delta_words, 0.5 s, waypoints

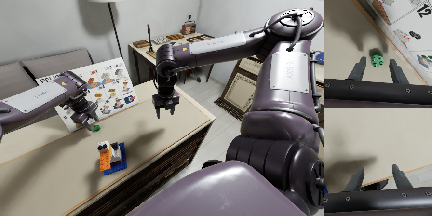R 17 451 379, 0 100 0, 95 0 32, 59. L -364 524 369, 0 100 0, 23 0 97, 49. Base. Camera 581, 0 73 68, 100 0 0

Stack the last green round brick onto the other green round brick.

R near 1 tipaway 0 L down 3 near 3 ccw 29 B499501500
